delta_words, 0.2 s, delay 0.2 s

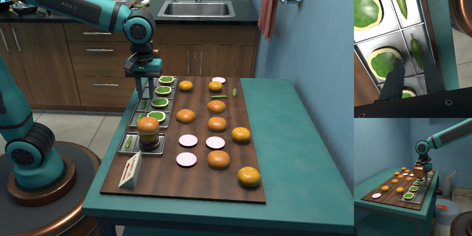R -110 462 849, 0 100 0, -99 0 15, 27. Base. Camera 518, -1 55 84, 100 1 0

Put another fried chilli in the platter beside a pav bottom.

R right 102 up 16 away 22 cw 33 B500500500
